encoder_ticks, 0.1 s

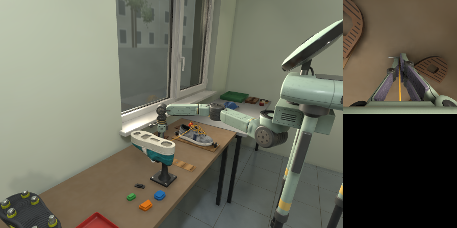R joints 29 92 -97 55 -84 85 -14, 897 -23 777, 0 1 -100, 63 -78 0, 2. Torso joints 619. Base. Camera 159 1002 1439, 51 -79 -33, -83 -55 3
2382,3095,949,2674,1089,3020,1890,2,619,0,0,2048

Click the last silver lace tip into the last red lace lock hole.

2383,3095,949,2674,1089,3020,1890,0,619,0,0,2048
